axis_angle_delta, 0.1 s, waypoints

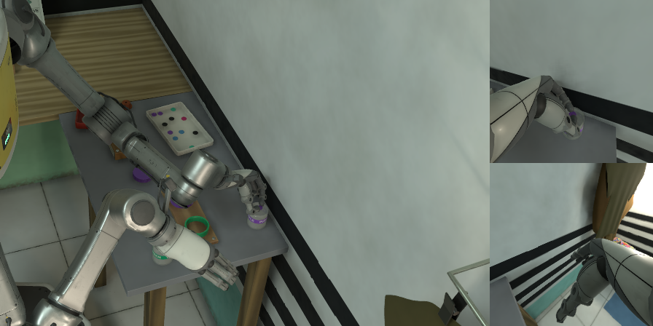R 570 -242 1014, 32 38 -87, 77 -64 0, 104, tips 9 -10 133, 25 112 135, 7 113 135, -11 113 131. L 722 66 861, 48 -28 -83, -50 -87 0, 2, tips 17 -37 123, 19 -62 124, 7 -48 70, -11 -45 62. Camera 455 -1177 2162, 12 73 -67, 99 -6 12

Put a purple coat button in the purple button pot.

right position: 0.0 0.0 0.0; rotation: 0.70 -0.67 -0.25 0.6
left position: 0.0 0.0 0.0; gripper: 0.0; thumb: 0.0 -0.3 -0.1; index: 0.0 0.2 -0.1; middle: 0.0 0.0 0.0; ring: 0.0 0.0 0.0
